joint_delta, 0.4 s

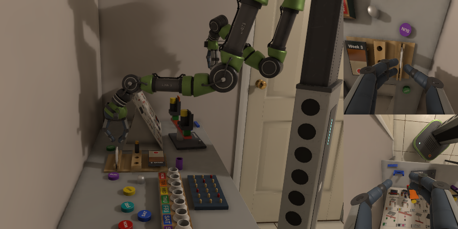R joints -7 4 127 -29 -100 -146, 483 -222 367, 0 0 -100, -77 64 0, 35, tips 0 -27 145, 12 25 146, -12 26 147. L joints 27 9 81 -12 -51 -162, 522 465 132, -1 0 -100, 76 66 0, 11, tips 0 14 145, 12 -13 146, -12 -13 147. Torso joints 803. Base. Camera -334 1276 578, 56 -78 -28, -81 -59 2

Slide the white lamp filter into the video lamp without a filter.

R500500500500500500499t500500500i500499500m500500500 L503508441502553503508t500504501i500497500m500496499 B500500500
